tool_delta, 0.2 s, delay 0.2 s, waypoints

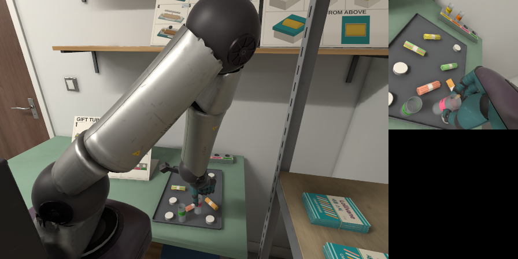R 18 513 548, -2 100 -1, 33 1 94, 11, tips 15 29 124, 15 66 126, 7 44 66, -10 41 60, -21 40 54. Base. Camera 612, 0 40 92, 100 -1 0

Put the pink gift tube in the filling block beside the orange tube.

R467617468515516508489t501507498i501493498m500500500r500500500l500500500 B500500500
